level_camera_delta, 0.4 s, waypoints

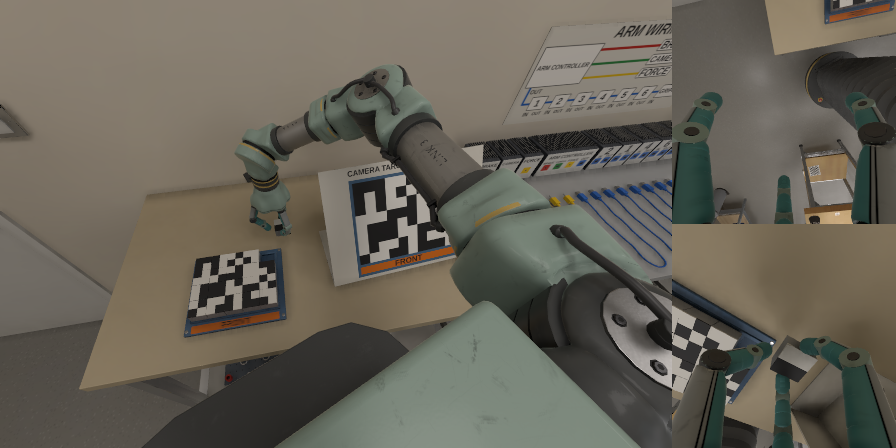R -157 583 481, 0 100 0, 97 0 25, 39, tips 0 -24 145, 27 14 146, -26 13 146. L -497 263 6, 0 100 0, 86 0 52, 142, tips 0 82 147, 71 -41 147, -71 -41 147. Base. Head -31 50. Camera 670, 0 77 64, 100 0 0

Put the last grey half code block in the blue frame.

R497499490500574500485t500500500i495499499m505499499 L500500500500500500500 B500500500
